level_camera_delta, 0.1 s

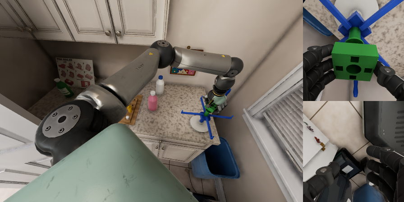R 235 1106 -304, -1 100 -1, -71 0 70, 40, tips 0 -30 145, 23 28 146, 0 28 146, -23 28 146. L 390 507 414, 25 95 17, -60 2 80, 52, tips 0 36 144, 23 -34 146, 0 -34 146, -23 -34 146. Base. Head 45 48. Camera 1664, 0 74 67, 100 0 0

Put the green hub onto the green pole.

R500500500500500500501t500500500i500500500m500500500r500500500 L502503499501500500485t500463486i500520495m500521495r500521495 B500500500 E500500
